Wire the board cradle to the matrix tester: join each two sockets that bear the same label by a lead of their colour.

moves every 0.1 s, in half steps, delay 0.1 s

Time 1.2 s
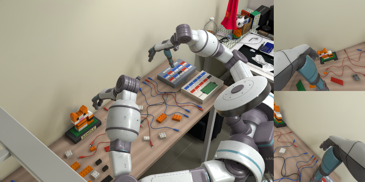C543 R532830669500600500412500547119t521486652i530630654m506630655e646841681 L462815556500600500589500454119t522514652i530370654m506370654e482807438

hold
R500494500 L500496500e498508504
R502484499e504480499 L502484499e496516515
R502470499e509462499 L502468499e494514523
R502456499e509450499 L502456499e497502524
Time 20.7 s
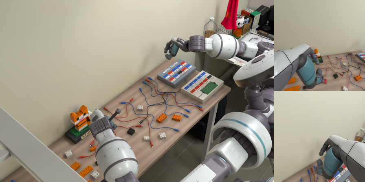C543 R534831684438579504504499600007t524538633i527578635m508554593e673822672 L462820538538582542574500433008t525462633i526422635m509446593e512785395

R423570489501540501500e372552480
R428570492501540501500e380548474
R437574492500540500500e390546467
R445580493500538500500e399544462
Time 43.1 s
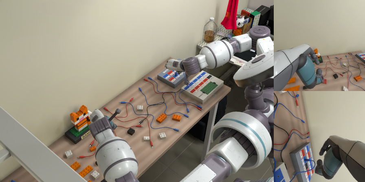C543 R558851679525574563408497540008t524539634i527579635m509554593e676794677 L462820538538582543574500433008t525462633i526422635m509446593e512785395

R517480456464490502500
R517486453466490504500
R517490453464490505500
R518496454463488504500
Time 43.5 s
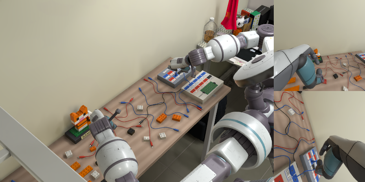C543 R561848669519587545405504532008t524539634i527579635m509554593e685792676 L462820538538582543574500433008t525462633i526422635m509446593e512785395

R518498454464488502500
R517502453466490504500
R517506453463490504500e539496492
R517508453463488504500
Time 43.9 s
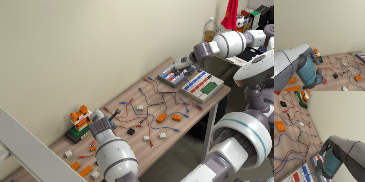C543 R564848657513596524403508523008t524539634i527579635m509554593e693792675 L462820538538582543574500433008t525462633i526422635m509446593e512785395

R517510453463488504500
R515516454463488504500
R515518460464490502500
R515522460464490502500
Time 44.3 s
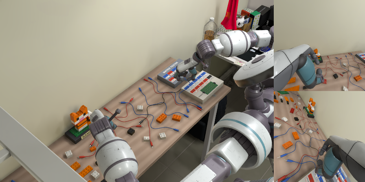C543 R568850646510600500401510511008t524539634i527579635m509554593e700793673 L462820538538582543574500433008t525462633i526422635m509446593e512785395

R514526458463488504500
R513530461464488505500
R513532464466490504500
R512538465464490502500
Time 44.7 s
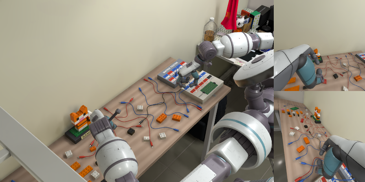C543 R570855637508597476400508501008t524539634i527579635m509554593e704797671 L462820538538582543574500433008t525462633i526422635m509446593e512785395

R510544467463488504500
R510548469463488504500e504524496
R510550475464490502500
R507550481469490504500
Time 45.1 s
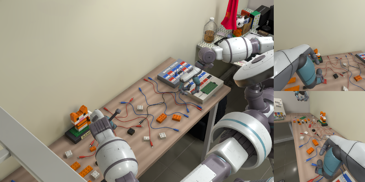C543 R573864629509588453401505491008t524539634i527579635m509554593e705802671 L462820538538582542574500433008t525462633i526422635m509446593e512785395

R505552485471492504500
R503552489476494503500
R502554490483494502500
R500548494
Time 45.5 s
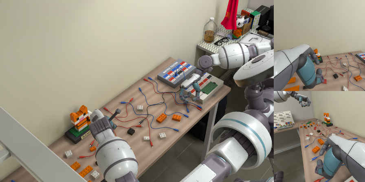C543 R574874625510578438401500484008t524539634i527579635m509554593e703811670 L462820538538582542574500433008t525462633i526422635m509446593e512785395

R501540499
R500528500500500500500
R500520500e496502501
hold
